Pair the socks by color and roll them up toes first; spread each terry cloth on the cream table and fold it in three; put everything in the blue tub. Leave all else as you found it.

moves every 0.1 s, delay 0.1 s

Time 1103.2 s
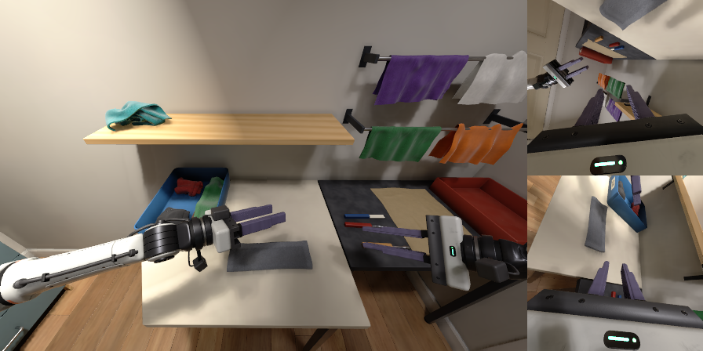C538 R567603317436554555509434575029e637532220 L510591328589517542454538580054e383571267 E500538

R501498497504500502500 L506499499515506505500
R501498497504500503500e500506492 L506500499516505505500
R501498497504500503500 L505501499516505505500
R501497497504500502500 L505501499515506505500
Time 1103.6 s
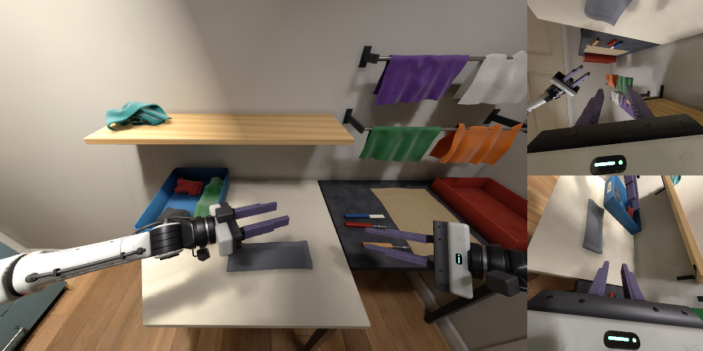C538 R567602316434548558511430571029e637533216 L513591328591513538460514591054e384569269 E500538

R500498496504499503500 L505501500515505506500
R500498497504499503500 L505501500515505506500
R501498497504500503500 L505502499516505505500
R501499497503500503500 L505502499516505505500
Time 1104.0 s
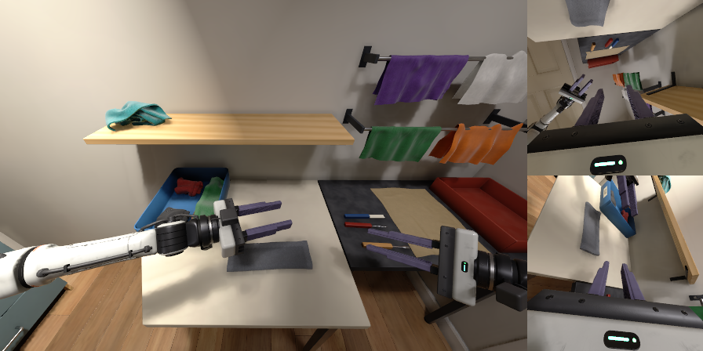C538 R568601315432541561514426566029e637538211 L515591327593513533468489594054e386567272 E500538

R500499497504500503500 L505503499515505505500
R500499497504500503500 L505503500515505505500
R500498497504500502500 L505503499516506506500
R500498497504500502500 L504504499516505506500
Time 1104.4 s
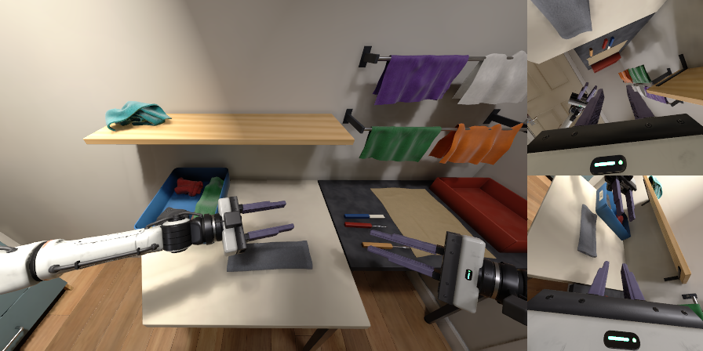C538 R568600313430534563518423561029e636544206 L517593327595512529477465591054e388567275 E500538

R500498497504499503500 L504504499515505505500
R501499497504499503500 L504504500515505505500
R501499497503500503500 L504504500516505506500
R500499497503500503500 L505504499515506506500
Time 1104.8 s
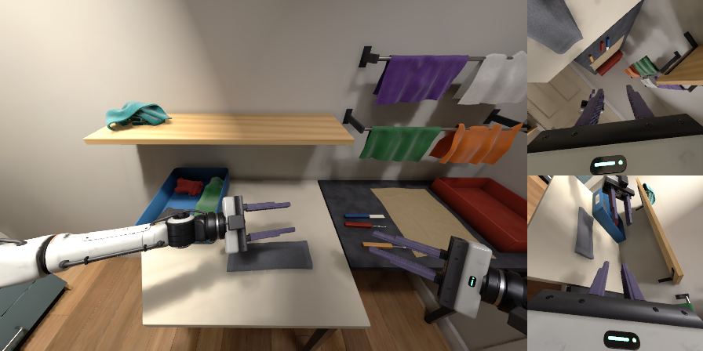C538 R568600312429528564520420557029e634550202 L519594327596514524488442581054e390566277 E500538

R500499497504500502500e494515490 L504504500514506505500
R500499499 L502503500509503503500
hold
hold
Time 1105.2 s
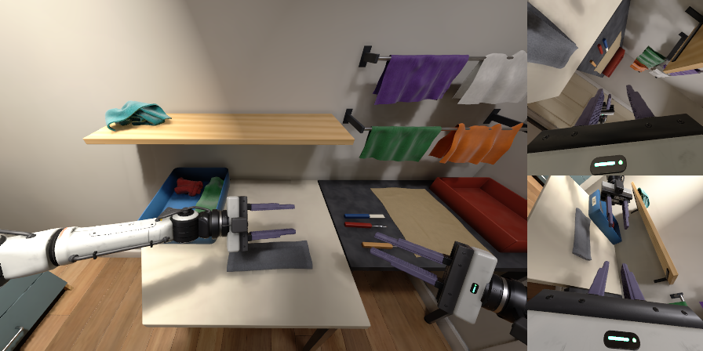C538 R568599311428523566523418553029e632555199 L521596327597516520498427568054e391564279 E500538

R500500500500500501500
hold
hold
R501499498501500500500 L502502500506503502500
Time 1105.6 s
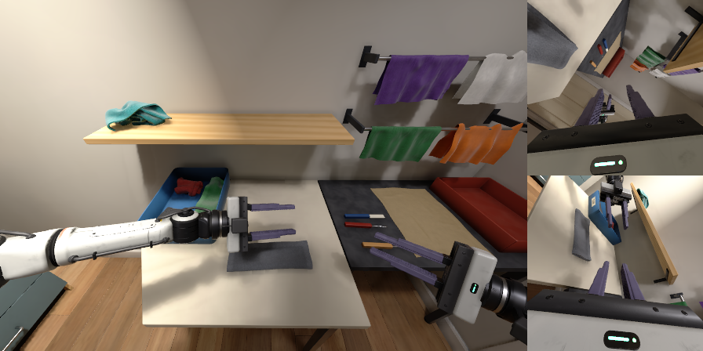C538 R568599311428522566523418553029e632555199 L521596327597516520498427568054e391564279 E500538

R502498497503500501500 L504504500513505504500
R501498498 L504505500516506505500
L504505499516506505500
R500499499500500501500 L504506500515506505500
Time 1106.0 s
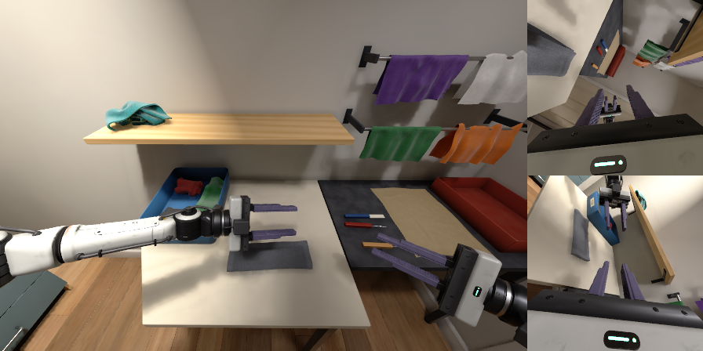C538 R568598310428520566524417550029e631557197 L522597326597518517506417555054e393564281 E500538

L504505500514506505500
L502503500509503503500
L500501500503501501500
hold
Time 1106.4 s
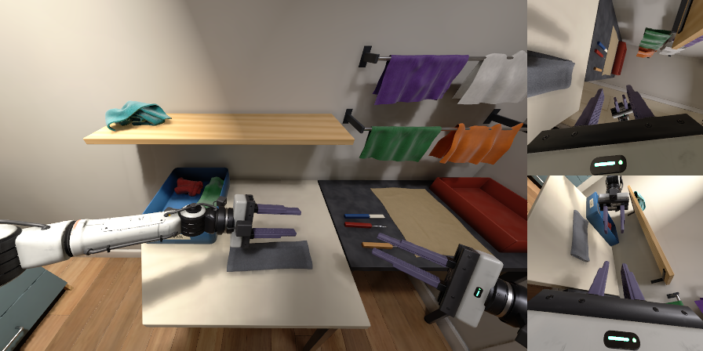C538 R568598310428519566525417550029e631557197 L523599326597521514515408537054e395563282 E500538

L500500500
L500501500500500501500
L501502500503501502500
L502502499506502502500
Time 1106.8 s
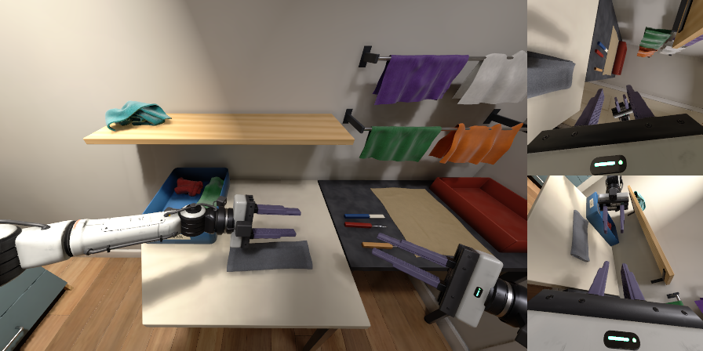C538 R568598310428519566525417550029e631557197 L523600326597522513516408537054e395563283 E500538

L503504499510504504500
L503506499513506505500
L503506500514507505500
L503506500514507506500
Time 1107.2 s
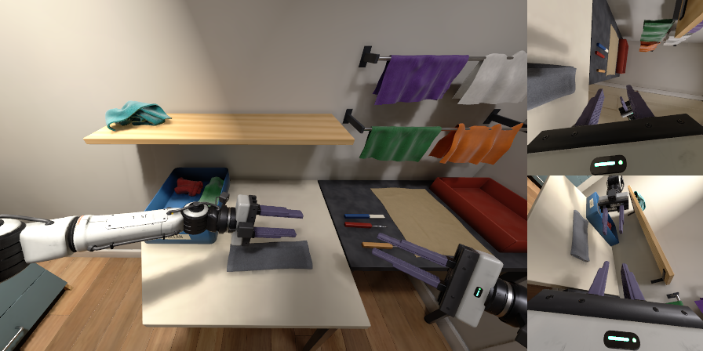C538 R568598310428519566525417550029e631557197 L524601326596525511523405522054e396562284 E500538

L503506499515507506500
L504506499515507505500
L503506500514508505500
L503507500513508505500
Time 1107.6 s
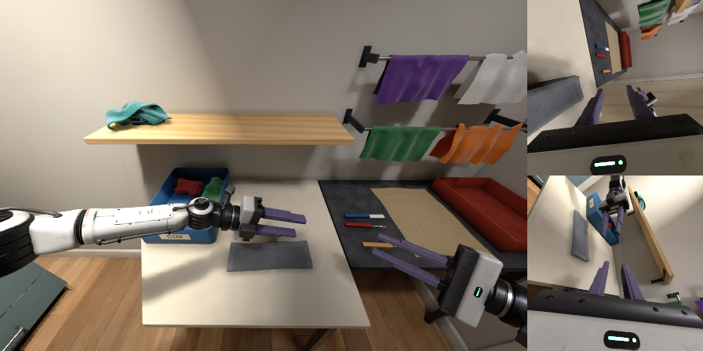C538 R568598310428519566525417550029e631557197 L526604326595531507531405497054e399560287 E500538

L503507499514507506500
L503507499514508506500
L503506499513508505500
L503507500513508505500
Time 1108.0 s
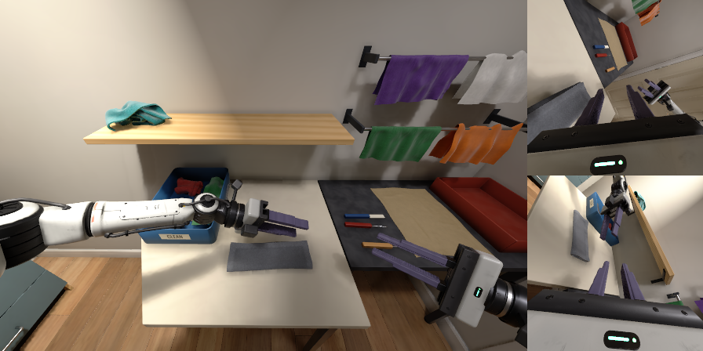C538 R568598310428519566525417550029e631557197 L527607326592538503538411473054e402557289 E500538

L503508500513508506500
L503508499513508506500
L503508499513509506500
L502509500513509506500
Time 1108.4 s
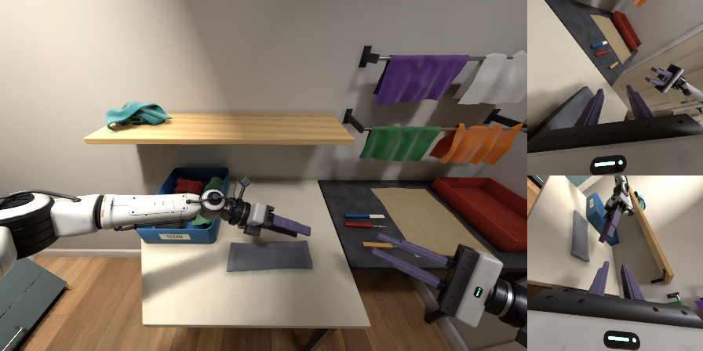C538 R568598310428519566525417550029e631557197 L529610325589546500540422451054e406555292 E500538

L503509500513509506500
L503510500513509506500
L503510499513509506500
L502510500512509506500
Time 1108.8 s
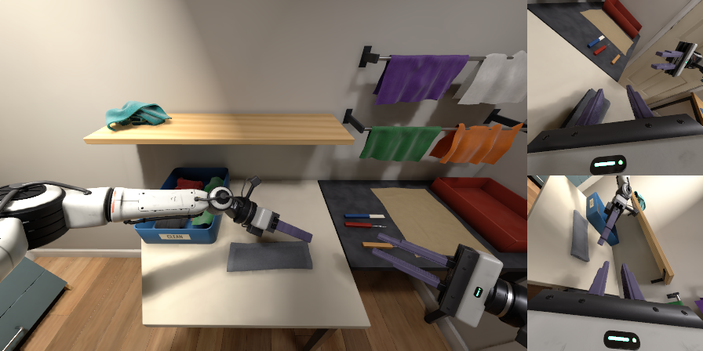C538 R568598310428519566525417550029e631557197 L530615325584554497538438431054e410552294 E500538

L502510500512509507500
L502511500512509507500
L503511499512510507500
L502512499512510507500
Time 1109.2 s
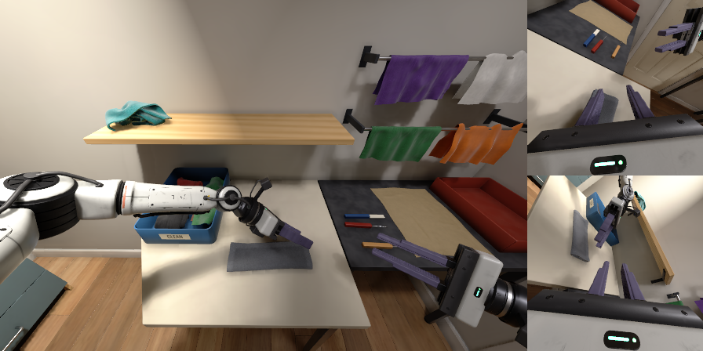C538 R568598310428519566525417550029e631557197 L531619325578562497532456416054e415549297 E500538

L502512500512510507500
L503512500511510507500
L502513499511509507500
L501513500511509507500
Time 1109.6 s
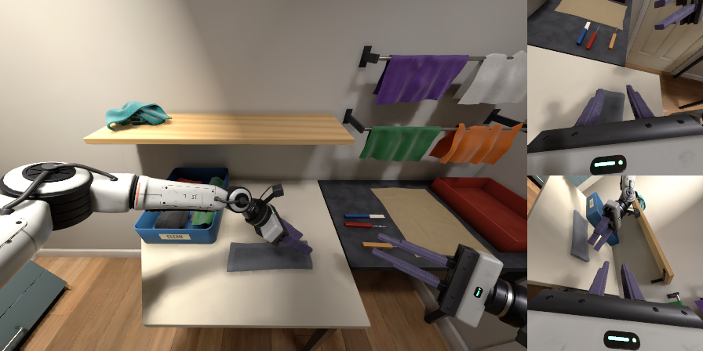C538 R568598310428519566525417550029e631557197 L532625325571571497521475406054e422546299 E500538

L501513499511510508500
L502512500511510508500
L502510500509508506500
L500507500506505505500
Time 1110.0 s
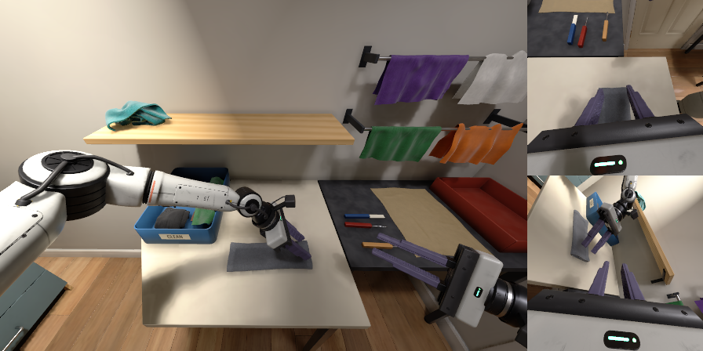C538 R568598310428519566525417550029e631557197 L533630325562579500508494401054e429542301 E500538

L500504500503503503500
L500501500
L500500500
hold
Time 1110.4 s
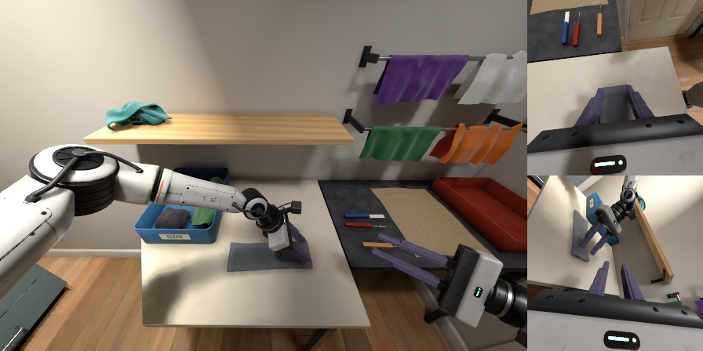C538 R568598310428519566525417550029e631557197 L533632325558581501503500400054e432541301 E500538

L500501500
L501505500
L502509500
L502512500
L501511501501499499500
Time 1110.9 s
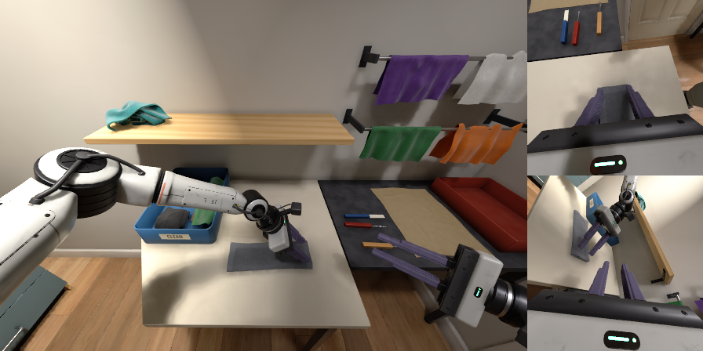C538 R568598310428519566525417550029e631557197 L533634325558581501503499400054e433542301 E500538

L500506501
L500502500500500500500
hold
hold
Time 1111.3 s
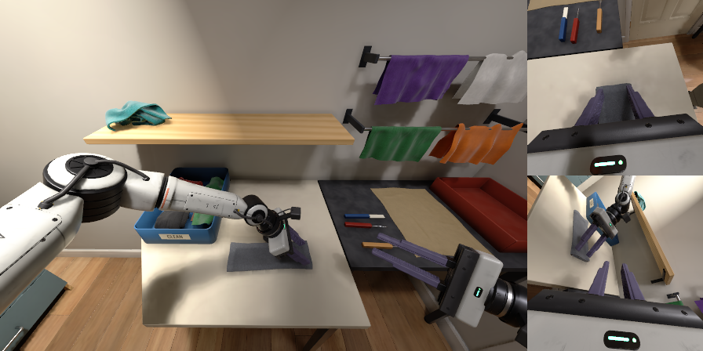C538 R568598310428519566525417550029e631557197 L533637325559581502504500400054e433544301 E500538

hold
L500502500
L500505500
L500506499
L500506499
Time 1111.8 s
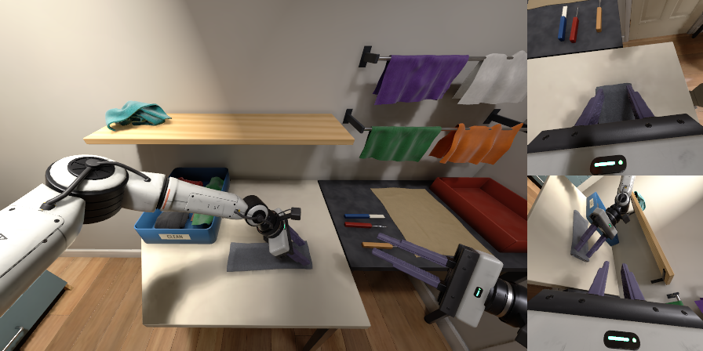C538 R568598310428519566525417550029e631557197 L533638325559581502504500400054e433545301 E500538

L500506500
L500506500
L499506499
hold
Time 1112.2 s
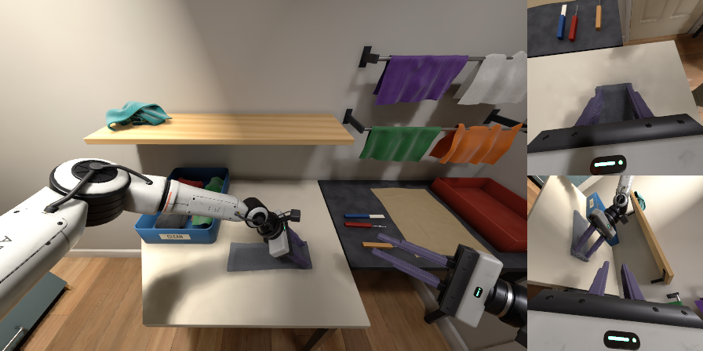C538 R568598310428519566525417550029e631557197 L534640325559581502504500400054e434547301 E500538

hold
L499505499499500501497
hold
L500506499
L500506499500500501497
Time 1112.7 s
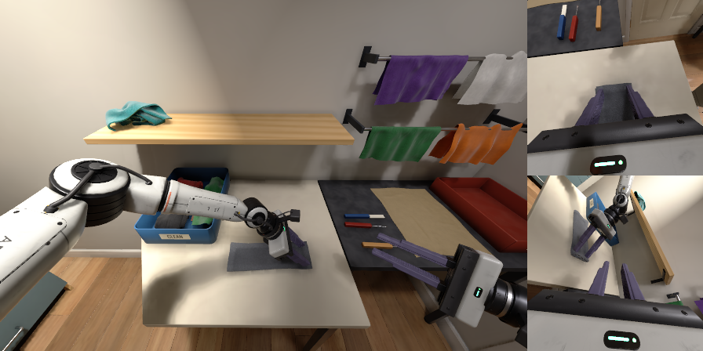C538 R568598310428519566525417550029e631557197 L534640325559581502504500400051e433547301 E500538

L499506499
L499506499499500501497
hold
L499507499499500501497
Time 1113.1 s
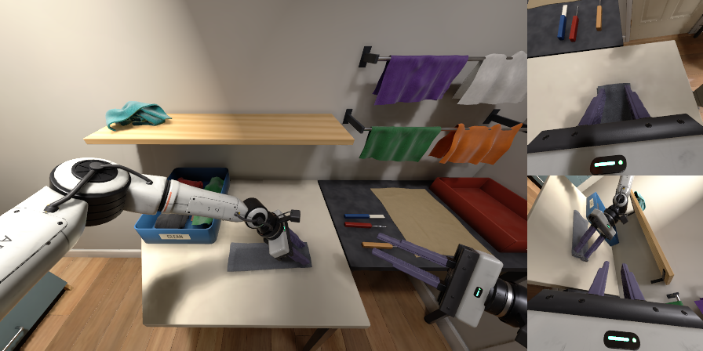C538 R568598310428519566525417550029e631557197 L534640325559581503504501400046e434546301 E500538

hold
L499506498499501501497
hold
L499506498499500501497
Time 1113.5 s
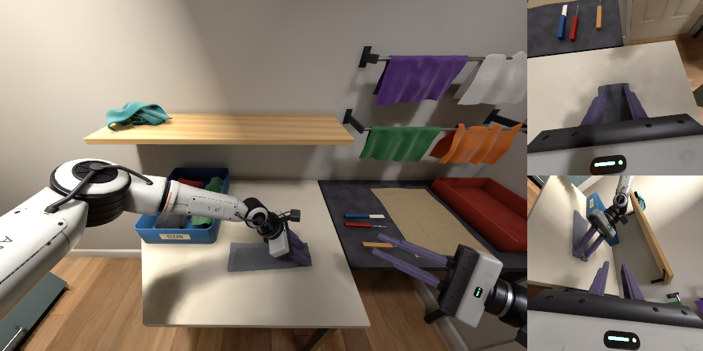C538 R568598310428519566525417550029e631557197 L534640325559580503504500400041e434547301 E500538

hold
L499506498499500501497
hold
L499507498499500501497
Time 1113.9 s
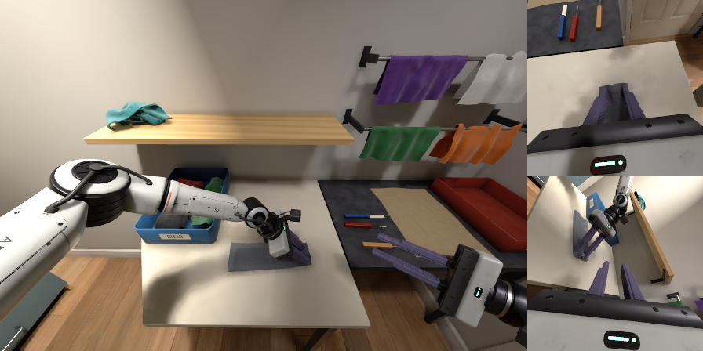C538 R568598310428519566525417550029e631557197 L534640325559580503504500400036e434547301 E500538

hold
L499506498500501501497
hold
L499506499499500501497
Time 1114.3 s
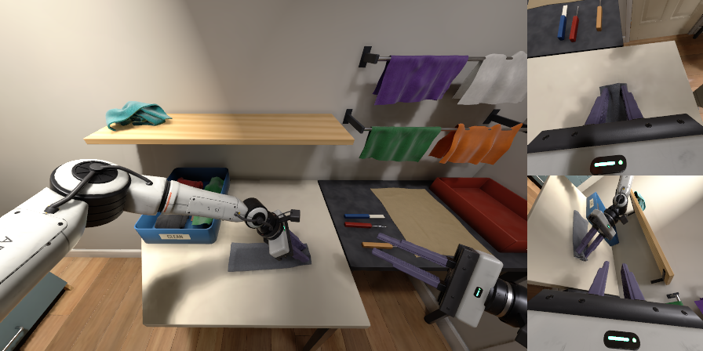C538 R568598310428519566525417550029e631557197 L534640325560580503504501400031e434547301 E500538

hold
L499507498499500501497
hold
L498506498499500501497
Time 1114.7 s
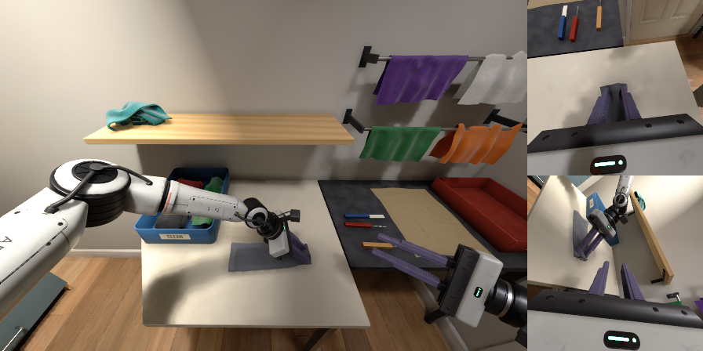C538 R568598310428519566525417550029e631557197 L534640325560580503504501400027e434547301 E500538

hold
hold
hold
L499507498
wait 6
L498507498499501501492
hold
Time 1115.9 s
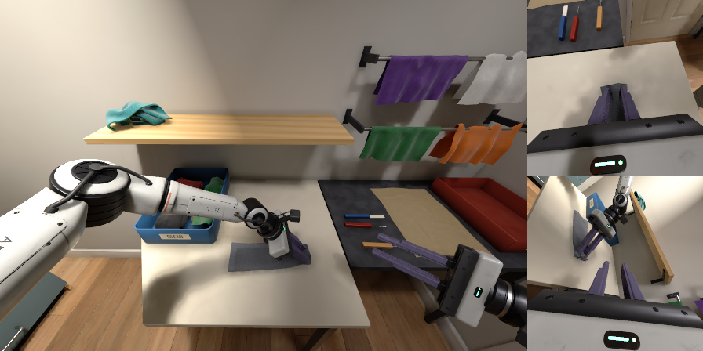C538 R568598310428519566525417550029e631557197 L534640325560580503504501400025e433547301 E500538

hold
L499507498499500502492
hold
L499507499499500501493
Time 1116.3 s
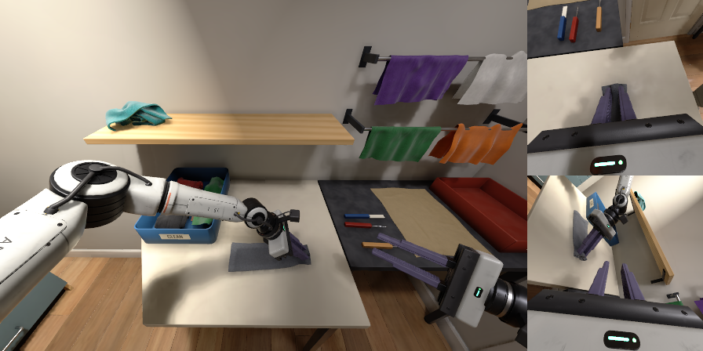C538 R568598310428519566525417550029e631557197 L534640325560580503504500400017e433547301 E500538

hold
hold
L498501499
L497494499500499500494
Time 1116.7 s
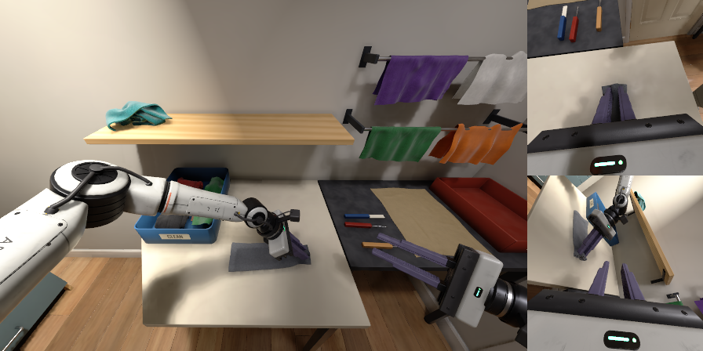C538 R568598310428519566525417550029e631557197 L534640325560580502504500400015e433547301 E500538

L497485499500499498500
L496477499500499497500
L496473500500499497500
L495473500500499497492
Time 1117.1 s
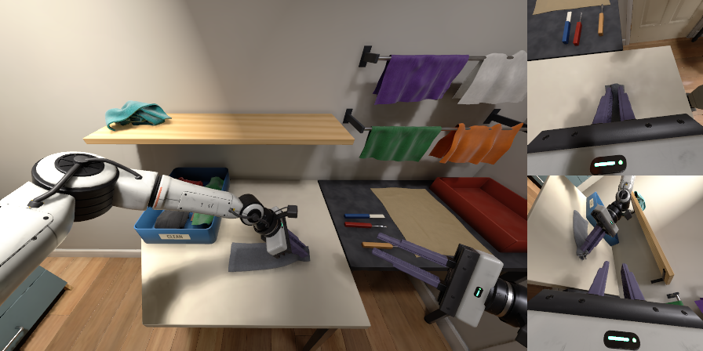C538 R568598310428519566525417550029e631557197 L532633325562579503505500400014e430542301 E500538

L494473500500499496500
L493474500500499496495
L491475500500500496500
L490475500500500496500
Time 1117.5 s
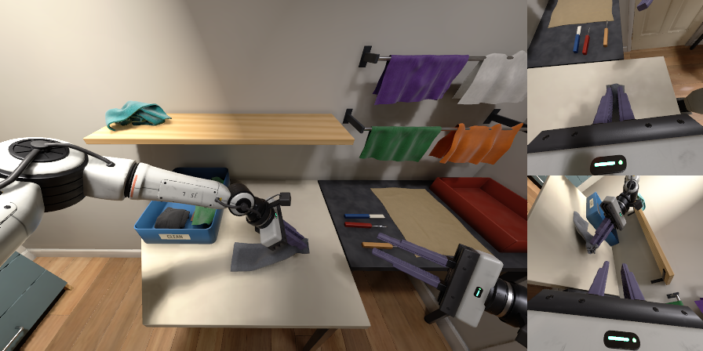C538 R568598310428519566525417550029e631557197 L530622325565575505507500400013e422536299 E500538

L489476500500499496500
L489476500500499496500
L488476500500499496500
L487477500500499497500
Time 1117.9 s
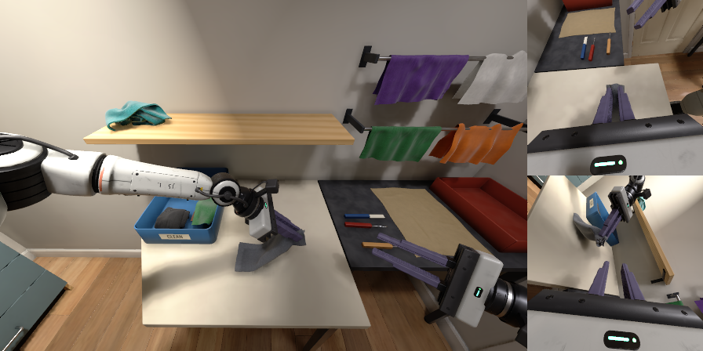C538 R568598310428519566525417550029e631557197 L525611325570571505508500400013e413533296 E500538

L486478501500498496500
L484479501500497496500
L483479501501497496500
L484479501501498496500e479494487
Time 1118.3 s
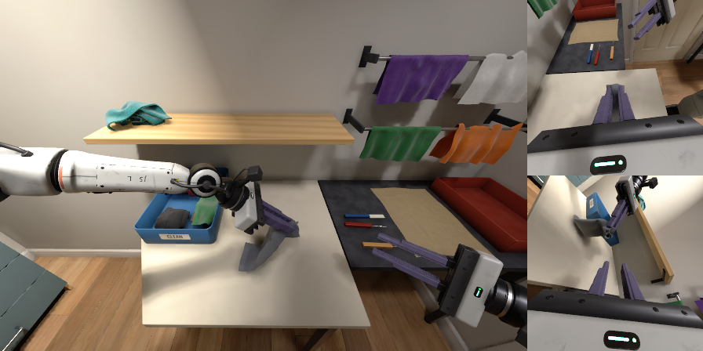C538 R568598310428519566525417550029e631557197 L518601325574567508511500401013e403531292 E500538

L485479501500498496500
L486479501500497496500
L486478503501495497500
L487477504501495497500
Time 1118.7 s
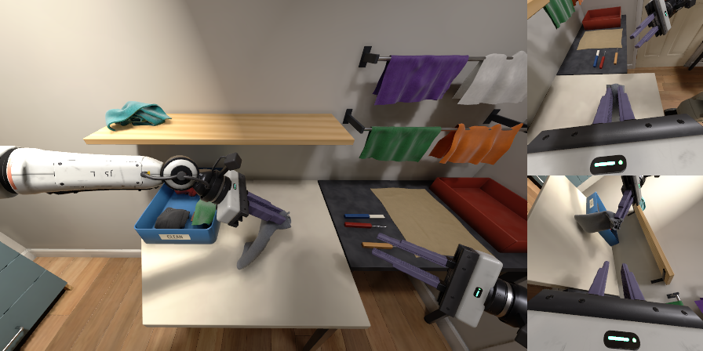C538 R568598310428519566525417551029e631557197 L511591325577563511515500401013e394529286 E500538

L488477505500495498500
L489476506500494498500
L489476507501494498500
L489477508501494497500
